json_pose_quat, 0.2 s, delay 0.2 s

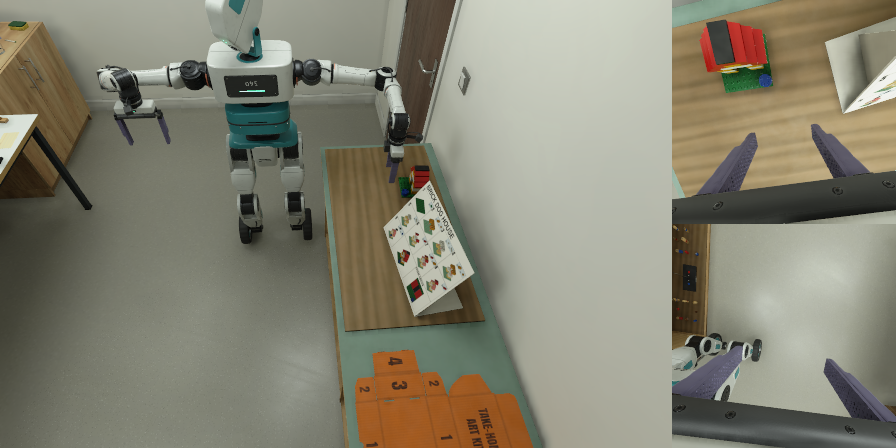R 303 -402 333, 0 0 -100, 0 -100 0, 128. L 388 551 187, 0 0 -100, 100 -7 0, 85. Base. Camera 1556 174 1336, -62 8 -78, 9 100 3
{"right": {"position": [0.303, -0.402, 0.333], "rotation": [0.000, 1.000, 0.000, 0.000], "gripper": 0.128}, "left": {"position": [0.388, 0.551, 0.187], "rotation": [0.000, 0.732, 0.681, 0.000], "gripper": 0.085}, "base": [0.000, 0.000, 0.000]}

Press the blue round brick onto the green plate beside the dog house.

{"done": true}
